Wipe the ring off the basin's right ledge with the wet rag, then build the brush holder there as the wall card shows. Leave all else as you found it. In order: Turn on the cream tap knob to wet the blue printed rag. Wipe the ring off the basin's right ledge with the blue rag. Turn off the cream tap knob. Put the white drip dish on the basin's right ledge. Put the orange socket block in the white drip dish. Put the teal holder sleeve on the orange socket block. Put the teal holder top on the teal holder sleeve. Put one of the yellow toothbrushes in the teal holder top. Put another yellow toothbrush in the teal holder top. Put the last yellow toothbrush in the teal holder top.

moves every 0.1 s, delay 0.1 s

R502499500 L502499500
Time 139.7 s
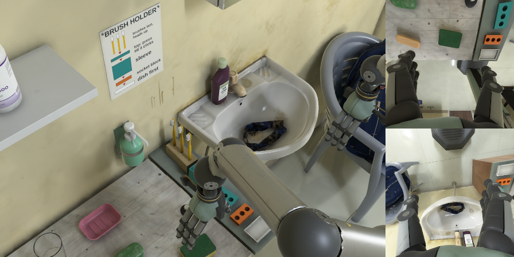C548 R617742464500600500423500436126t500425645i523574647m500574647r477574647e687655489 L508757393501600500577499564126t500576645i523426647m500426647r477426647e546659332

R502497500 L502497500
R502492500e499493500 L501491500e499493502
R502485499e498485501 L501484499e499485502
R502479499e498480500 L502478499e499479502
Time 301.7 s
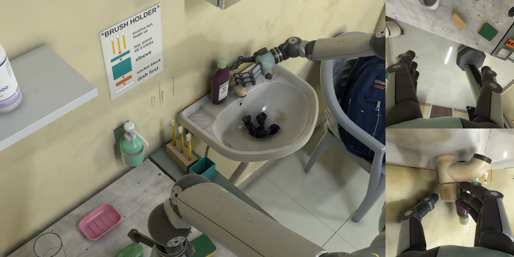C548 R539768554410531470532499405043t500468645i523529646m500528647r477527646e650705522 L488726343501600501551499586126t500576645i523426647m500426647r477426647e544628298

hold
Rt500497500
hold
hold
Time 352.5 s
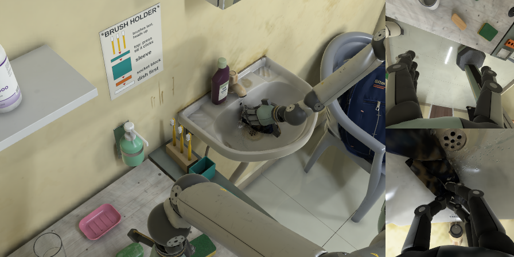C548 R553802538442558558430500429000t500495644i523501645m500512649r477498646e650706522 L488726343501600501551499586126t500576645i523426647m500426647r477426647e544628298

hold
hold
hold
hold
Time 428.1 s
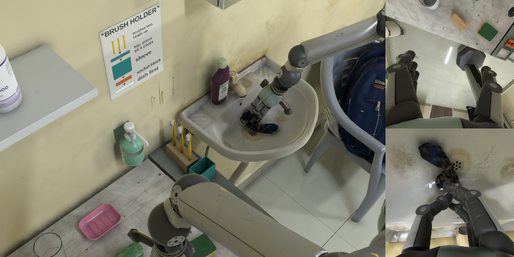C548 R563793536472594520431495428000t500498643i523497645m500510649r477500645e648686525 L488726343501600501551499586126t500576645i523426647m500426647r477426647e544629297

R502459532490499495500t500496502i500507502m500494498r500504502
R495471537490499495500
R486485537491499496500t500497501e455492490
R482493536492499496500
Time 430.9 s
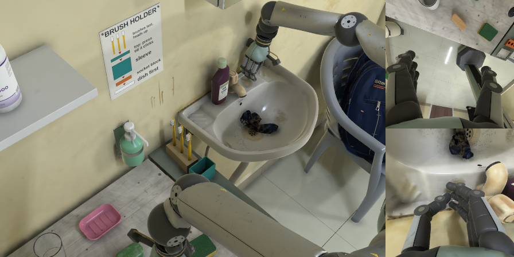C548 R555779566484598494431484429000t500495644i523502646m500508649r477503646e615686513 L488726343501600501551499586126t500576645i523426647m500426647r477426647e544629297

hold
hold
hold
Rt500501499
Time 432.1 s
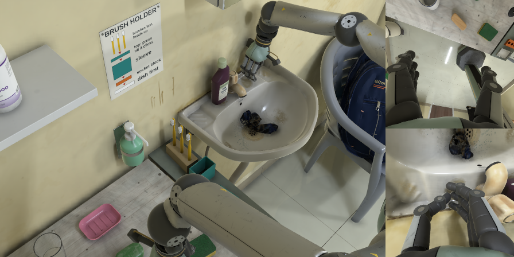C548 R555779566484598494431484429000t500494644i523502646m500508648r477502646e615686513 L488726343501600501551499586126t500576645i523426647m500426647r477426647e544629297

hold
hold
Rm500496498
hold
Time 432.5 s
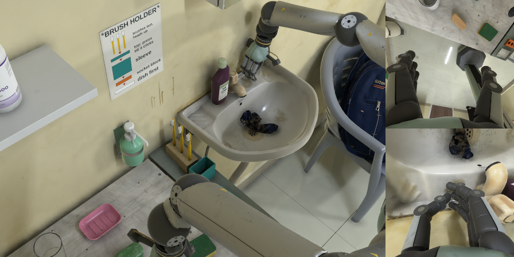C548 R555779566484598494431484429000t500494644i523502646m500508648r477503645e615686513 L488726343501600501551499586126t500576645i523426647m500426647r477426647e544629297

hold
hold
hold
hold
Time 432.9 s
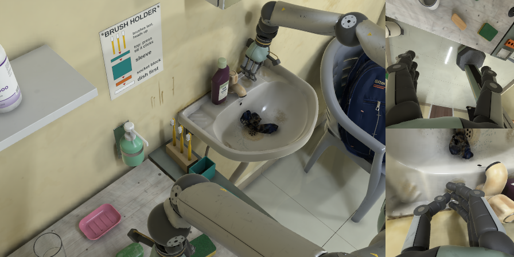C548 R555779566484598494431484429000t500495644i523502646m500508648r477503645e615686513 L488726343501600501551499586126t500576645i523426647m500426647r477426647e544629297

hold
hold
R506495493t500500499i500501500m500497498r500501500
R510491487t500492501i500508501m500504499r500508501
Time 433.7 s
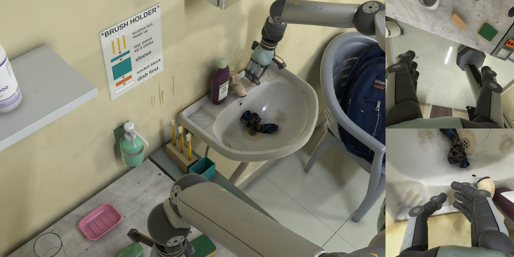C548 R560776557484599497431487429018t500482645i523515647m500518648r477515646e632682521 L488726343501600501551499586126t500576645i523426647m500426647r477426647e545629297

R518516456506501500500
R513529460506501500500i500502500
R507537468506500500500
R504543474506500499500
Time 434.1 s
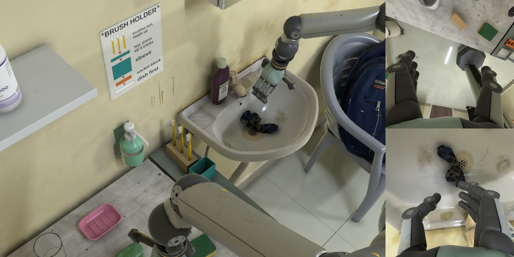C548 R567783541485599507430494429035t500473645i523525646m500526647r477525646e646684524 L488726343501600501551499586126t500576645i523426647m500426647r477426647e544628297

R501536482505500500500t500501500m500499500
R501525487503500500500
R502513493
R502505496
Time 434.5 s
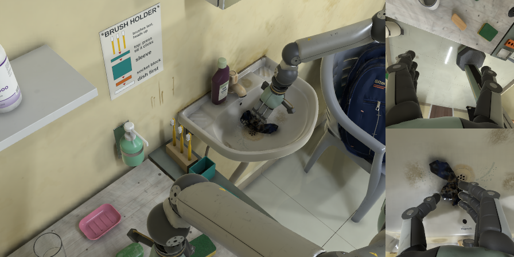C548 R568798532485598514430500429035t500473645i523525646m500525647r477525646e644691524 L488726343501600501551499586126t500576645i523426647m500426647r477426647e544628298

R501501499
R501500500501500500500
hold
R501499499500500500500
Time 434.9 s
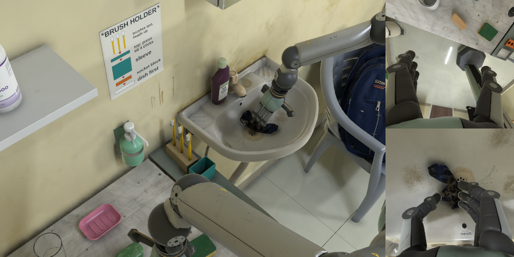C548 R568800532486598515430500429034t500473645i523525646m500525647r477525646e643692523 L488726343501600501551499586126t500576645i523426647m500426647r477426647e544628297

R501499499
hold
hold
hold
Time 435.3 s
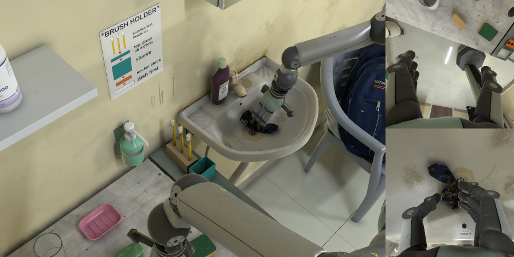C548 R568800531486598515430500429034t500473645i523525646m500525647r477525646e643692523 L488726343501600501551499586126t500576645i523426647m500426647r477426647e544628297

hold
hold
hold
hold
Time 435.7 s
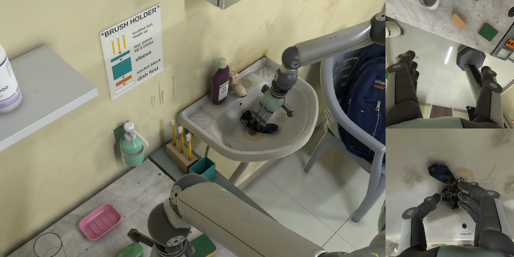C548 R568800531486598515430500429034t500473645i523525646m500525647r477525646e643692523 L488726343501600501551499586126t500576645i523426647m500426647r477426647e544628297

hold
hold
hold
hold
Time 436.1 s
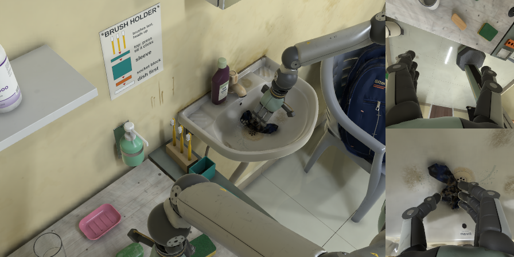C548 R568800531486598515430500429034t500473645i523525646m500525647r477525646e643692523 L488726343501600501551499586126t500576645i523426647m500426647r477426647e544628297

hold
hold
hold
hold
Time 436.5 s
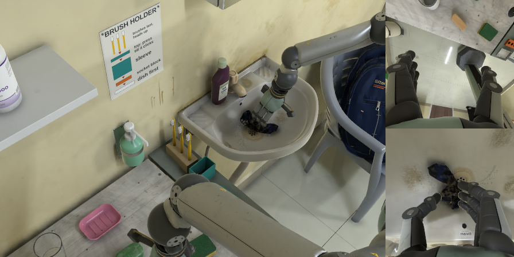C548 R568800531486598515430500429034t500473645i523525646m500525647r477525646e643692523 L488726343501600501551499586126t500576645i523426647m500426647r477426647e544628297

hold
hold
hold
hold
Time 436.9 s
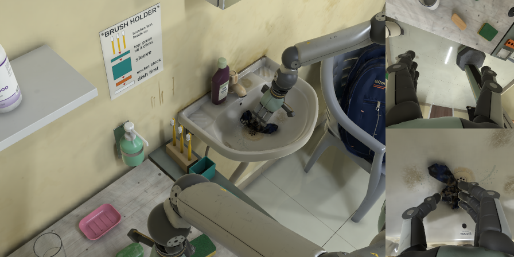C548 R568800531486598515430500429034t500473645i523525646m500525647r477525646e643692523 L488726343501600501551499586126t500576645i523426647m500426647r477426647e544628297

hold
hold
hold
hold
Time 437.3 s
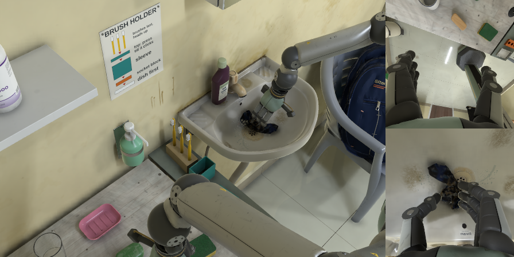C548 R568800531486598515430500429034t500473645i523525646m500525647r477525646e643692523 L488726343501600501551499586126t500576645i523426647m500426647r477426647e544628297

hold
hold
hold
hold
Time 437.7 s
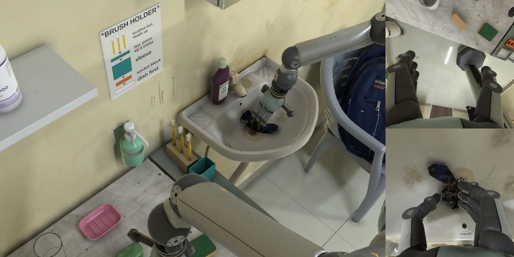C548 R568800531486598515430500429034t500473645i523525646m500525647r477525646e643692523 L488726343501600501551499586126t500576645i523426647m500426647r477426647e544628297

hold
hold
hold
hold
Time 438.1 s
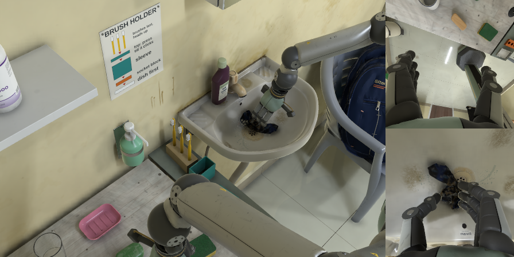C548 R568800531486598515430500429034t500473645i523525646m500525647r477525646e643692523 L488726343501600501551499586126t500576645i523426647m500426647r477426647e544628297

hold
hold
hold
hold
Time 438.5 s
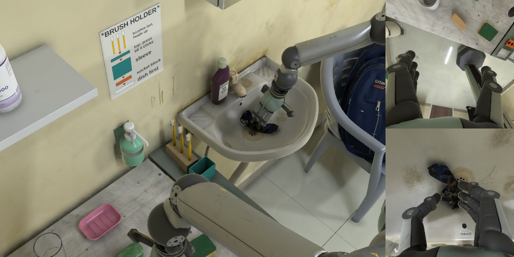C548 R568800531486598515430500429034t500473645i523525646m500525647r477525646e643692523 L488726343501600501551499586126t500576645i523426647m500426647r477426647e544628297

hold
hold
hold
hold
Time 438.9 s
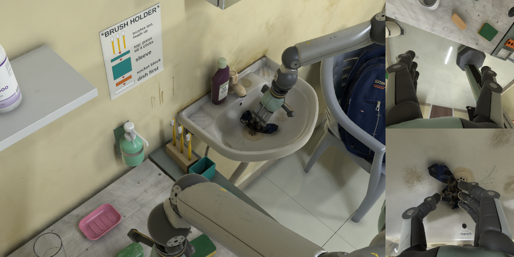C548 R568800531486598515430500429034t500473645i523525646m500525647r477525646e643692523 L488726343501600501551499586126t500576645i523426647m500426647r477426647e544628297

hold
hold
hold
hold
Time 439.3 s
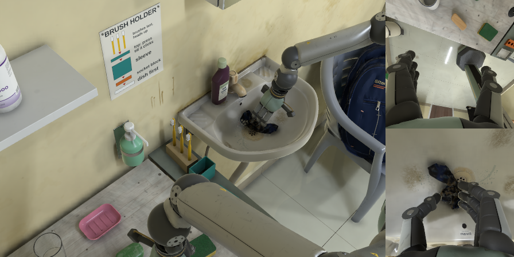C548 R568800531486598515430500429034t500473645i523525646m500525647r477525646e643692523 L488726343501600501551499586126t500576645i523426647m500426647r477426647e544628297

hold
hold
hold
hold
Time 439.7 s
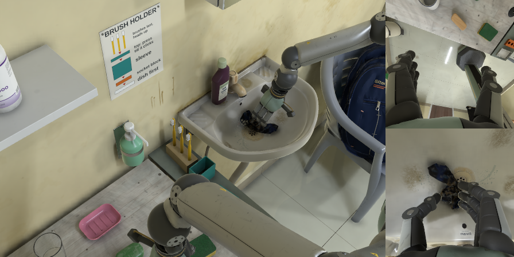C548 R568800531486598515430500429034t500473645i523525646m500525647r477525646e643692523 L488726343501600501551499586126t500576645i523426647m500426647r477426647e544628297

hold
hold
hold
hold
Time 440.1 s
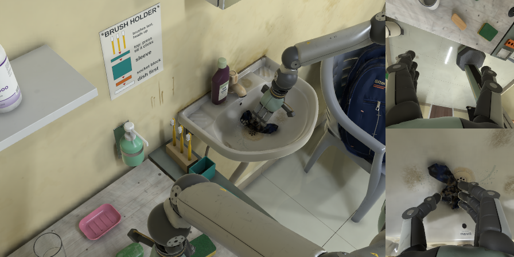C548 R568800531486598515430500429034t500473645i523525646m500525647r477525646e643692523 L488726343501600501551499586126t500576645i523426647m500426647r477426647e544628297

hold
hold
hold
hold
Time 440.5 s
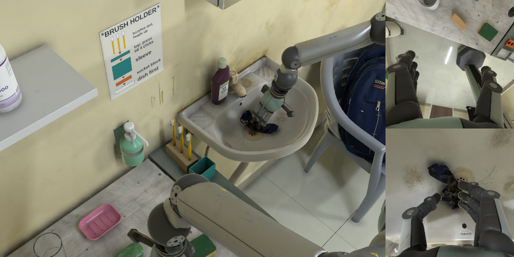C548 R568800531486598515430500429034t500473645i523525646m500525647r477525646e643692523 L488726343501600501551499586126t500576645i523426647m500426647r477426647e544628297

hold
hold
hold
hold
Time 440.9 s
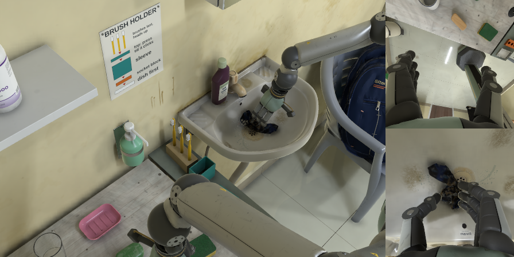C548 R568800531486598515430500429034t500473645i523525646m500525647r477525646e643692523 L488726343501600501551499586126t500576645i523426647m500426647r477426647e544628297

hold
hold
hold
hold
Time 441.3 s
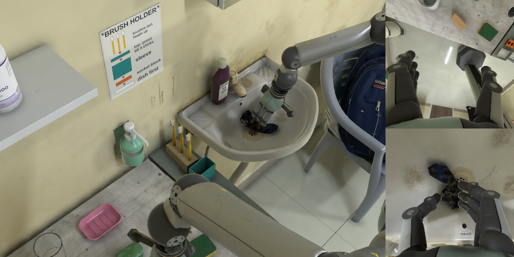C548 R568800531486598515430500429034t500473645i523525646m500525647r477525646e643692523 L488726343501600501551499586126t500576645i523426647m500426647r477426647e544628297

hold
hold
hold
hold
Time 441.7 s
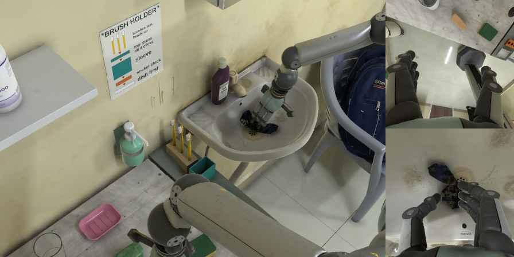C548 R568800531486598515430500429034t500473645i523525646m500525647r477525646e643692523 L488726343501600501551499586126t500576645i523426647m500426647r477426647e544628297

hold
hold
hold
hold
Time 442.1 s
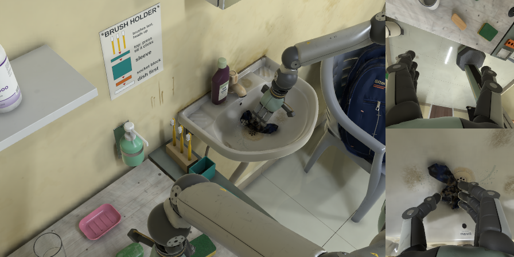C548 R568800531486598515430500429034t500473645i523525646m500525647r477525646e643692523 L488726343501600501551499586126t500576645i523426647m500426647r477426647e544628297

hold
hold
hold
hold
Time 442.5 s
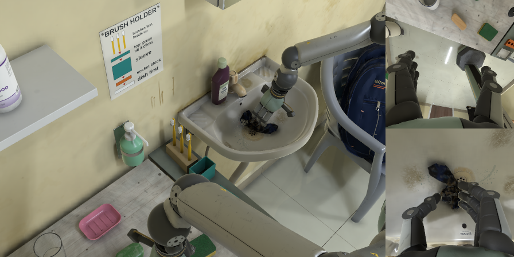C548 R568800531486598515430500429034t500473645i523525646m500525647r477525646e643692523 L488726343501600501551499586126t500576645i523426647m500426647r477426647e544628297

hold
hold
hold
hold
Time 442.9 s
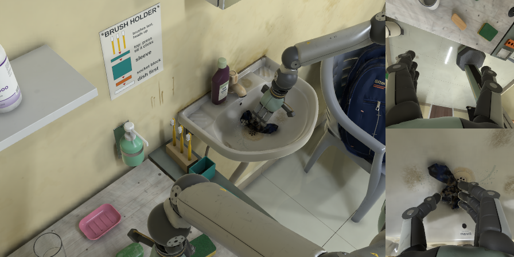C548 R568800531486598515430500429034t500473645i523525646m500525647r477525646e643692523 L488726343501600501551499586126t500576645i523426647m500426647r477426647e544628297

hold
hold
hold
hold
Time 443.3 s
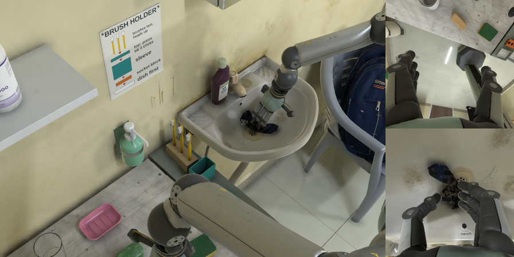C548 R568800531486598515430500429034t500473645i523525646m500525647r477525646e643692523 L488726343501600501551499586126t500576645i523426647m500426647r477426647e544628297

hold
hold
hold
hold
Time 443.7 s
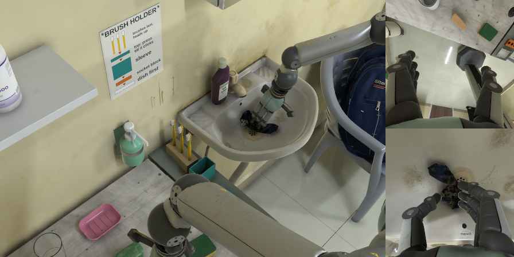C548 R568800531486598515430500429034t500473645i523525646m500525647r477525646e643692523 L488726343501600501551499586126t500576645i523426647m500426647r477426647e544628297

hold
hold
hold
hold
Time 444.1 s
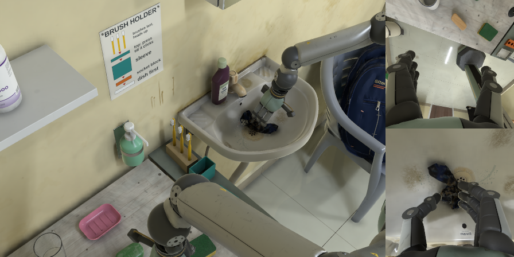C548 R568800531486598515430500429034t500473645i523525646m500525647r477525646e643692523 L488726343501600501551499586126t500576645i523426647m500426647r477426647e544628297

hold
hold
hold
hold
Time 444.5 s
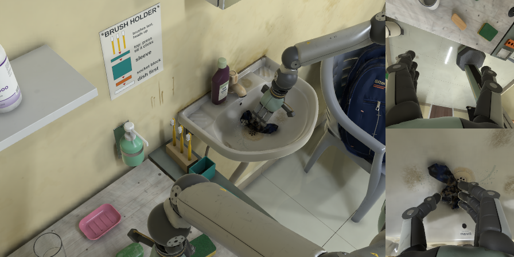C548 R568800531486598515430500429034t500473645i523525646m500525647r477525646e643692523 L488726343501600501551499586126t500576645i523426647m500426647r477426647e544628297

hold
hold
hold
hold
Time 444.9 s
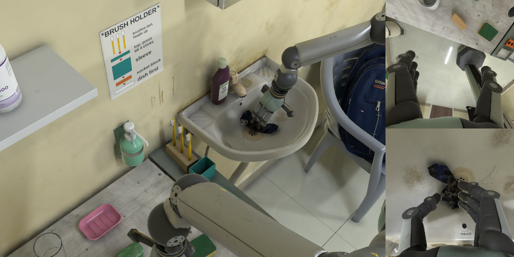C548 R568800531486598515430500429034t500473645i523525646m500525647r477525646e643692523 L488726343501600501551499586126t500576645i523426647m500426647r477426647e544628297

hold
hold
hold
hold
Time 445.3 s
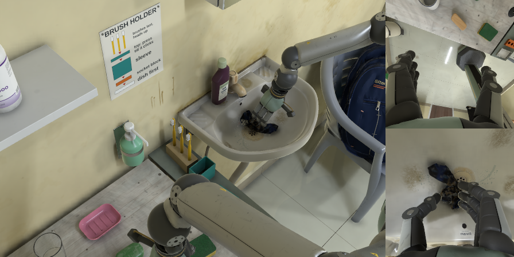C548 R568800531486598515430500429034t500473645i523525646m500525647r477525646e643692523 L488726343501600501551499586126t500576645i523426647m500426647r477426647e544628297

hold
hold
hold
hold
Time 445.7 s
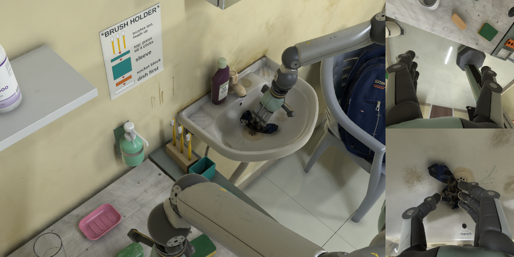C548 R568800531486598515430500429034t500473645i523525646m500525647r477525646e643692523 L488726343501600501551499586126t500576645i523426647m500426647r477426647e544628297

hold
hold
hold
hold
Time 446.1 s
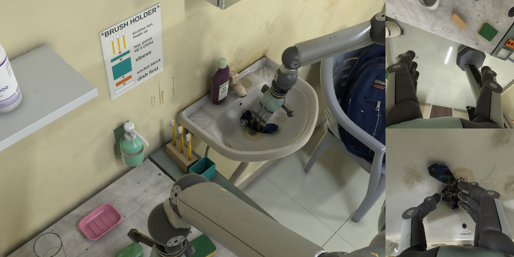C548 R568800531486598515430500429034t500473645i523525646m500525647r477525646e643692523 L488726343501600501551499586126t500576645i523426647m500426647r477426647e544628297

hold
hold
hold
hold
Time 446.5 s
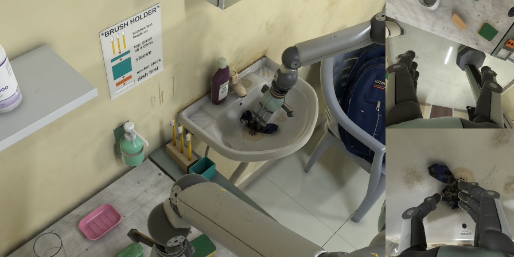C548 R568800531486598515430500429034t500473645i523525646m500525647r477525646e643692523 L488726343501600501551499586126t500576645i523426647m500426647r477426647e544628297

hold
hold
hold
hold
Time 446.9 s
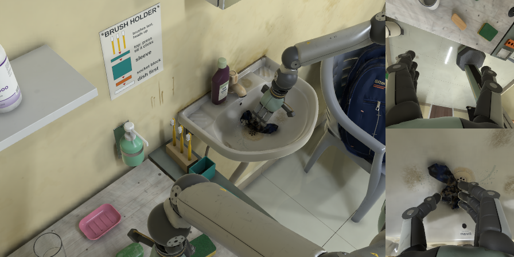C548 R568800531486598515430500429034t500473645i523525646m500525647r477525646e643692523 L488726343501600501551499586126t500576645i523426647m500426647r477426647e544628297

hold
hold
hold
hold
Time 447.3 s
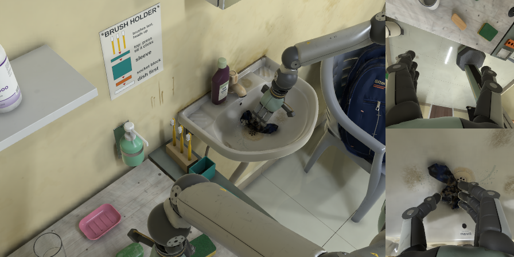C548 R568800531486598515430500429034t500473645i523525646m500525647r477525646e643692523 L488726343501600501551499586126t500576645i523426647m500426647r477426647e544628297

hold
hold
hold
hold
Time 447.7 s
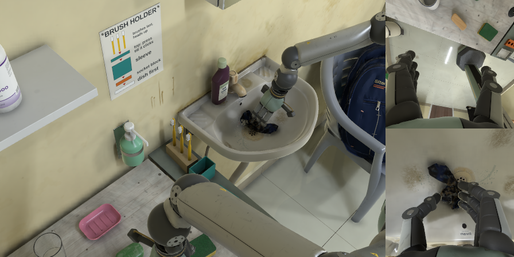C548 R568800531486598515430500429034t500473645i523525646m500525647r477525646e643692523 L488726343501600501551499586126t500576645i523426647m500426647r477426647e544628297

hold
hold
hold
hold
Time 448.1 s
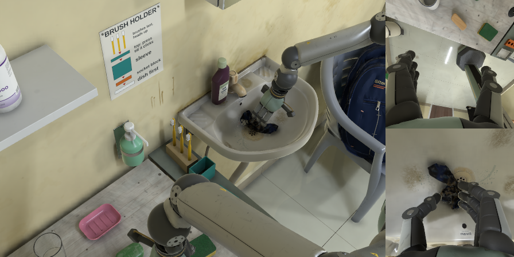C548 R568800531486598515430500429034t500473645i523525646m500525647r477525646e643692523 L488726343501600501551499586126t500576645i523426647m500426647r477426647e544628297

hold
hold
hold
hold
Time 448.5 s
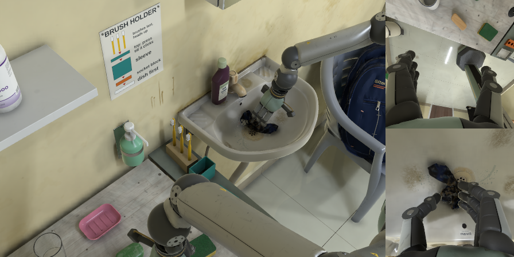C548 R568800531486598515430500429034t500473645i523525646m500525647r477525646e643692523 L488726343501600501551499586126t500576645i523426647m500426647r477426647e544628297

hold
R501500500499502499500
R502502500498505498500
R503504500498509497500
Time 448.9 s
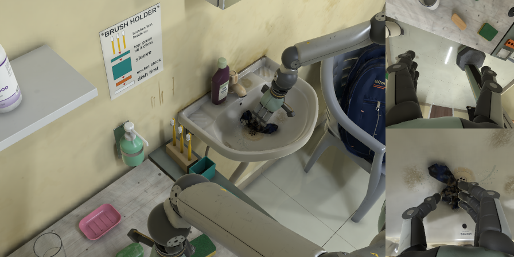C548 R568800531486598514429500430034t500473645i523525646m500525647r477525646e643692523 L488726343501600501551499586126t500576645i523426647m500426647r477426647e544628297

R503505500497512496500
R504506500496514494500
R504507501497514494500
R504507500497515494500
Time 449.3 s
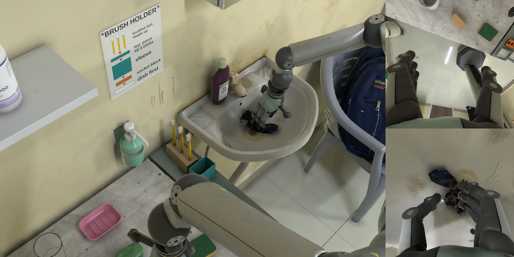C548 R570803532495599511418502442034t500473645i523525646m500525647r477525646e638694522 L488726343501600501551499586126t500576645i523426647m500426647r477426647e544628297

R504507500497515493500
R504507501498515493500
R504507501499515493500
R504507500499514493500
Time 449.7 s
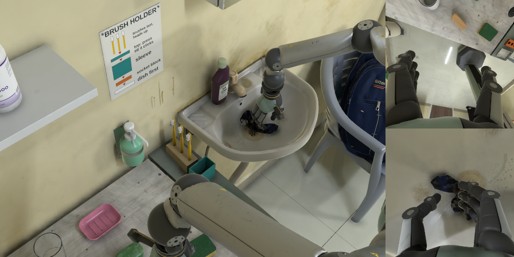C548 R571806532507600507408509462034t500473645i523525646m500525647r477525646e630697519 L488726343501600501551499586126t500576645i523426647m500426647r477426647e544628297

R504506500499513494500
R503504500500509496500
R503503500500506497500
R503501500500503498500
